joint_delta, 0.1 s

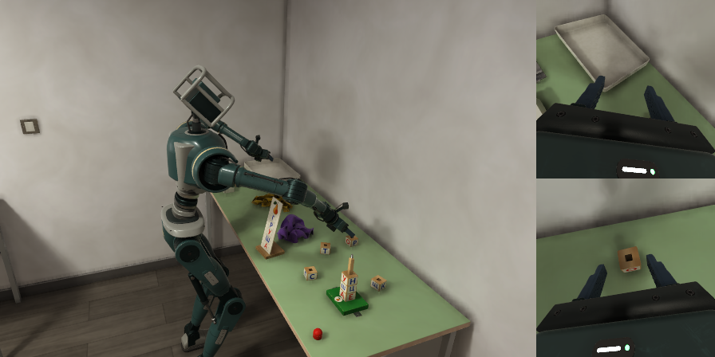R joints 80 35 -120 70 -149 26 84, 664 -254 78, 72 5 -69, 7 -100 0, 70. L joints 101 66 -125 112 -154 74 110, 524 435 226, 62 53 -57, 66 -76 1, 70. Torso joints 422. Base. Camera -296 -1579 1013, 35 85 -39, 93 -38 2

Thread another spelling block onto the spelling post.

R486482498460508475490500 L500499500499500500500500 B500500500
